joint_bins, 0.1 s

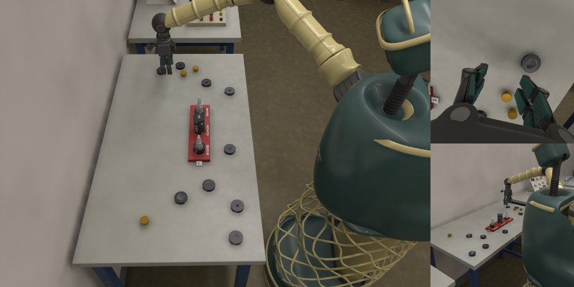R joints 125 46 27 72 -53 -67 0, 846 -572 86, -1 1 -100, 9 -100 -1, 66. Torso joints 613. Base. Camera 509 769 1153, 5 -64 -77, -100 -8 1

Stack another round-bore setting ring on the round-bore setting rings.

118 126 132 112 131 125 118 150 128 128 128 128
